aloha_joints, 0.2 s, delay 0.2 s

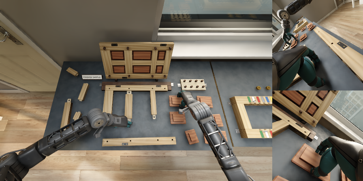R joints -16 32 -9 115 11 -56 27, 432 -296 31, 2 0 -100, 100 -3 2, 50, tips 15 14 124, 24 79 125, 7 79 124, -10 41 62. L joints 8 47 -54 117 58 -52 -45, 278 86 17, 0 -1 -100, 1 100 -1, 57, tips 15 -11 124, 24 -82 126, 9 -83 125, -10 -40 66. Torso joints 427. Base. Head 0 69. Camera 215 0 785, 36 0 -93, 0 -100 0
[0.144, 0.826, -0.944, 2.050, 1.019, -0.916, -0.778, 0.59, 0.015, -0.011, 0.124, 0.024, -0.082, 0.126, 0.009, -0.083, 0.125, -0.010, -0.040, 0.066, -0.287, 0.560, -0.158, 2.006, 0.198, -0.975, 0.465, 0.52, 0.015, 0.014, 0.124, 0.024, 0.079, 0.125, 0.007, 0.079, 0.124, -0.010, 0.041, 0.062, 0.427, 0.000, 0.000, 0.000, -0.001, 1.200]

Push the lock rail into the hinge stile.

[0.214, 0.784, -0.931, 1.973, 1.073, -0.954, -0.816, 0.58, 0.015, -0.011, 0.124, 0.024, -0.082, 0.126, 0.005, -0.081, 0.125, -0.010, -0.040, 0.066, -0.280, 0.558, -0.161, 1.997, 0.196, -0.969, 0.464, 0.48, 0.015, 0.015, 0.124, 0.024, 0.077, 0.125, 0.006, 0.077, 0.125, -0.010, 0.042, 0.062, 0.427, 0.000, 0.000, 0.000, 0.000, 1.200]
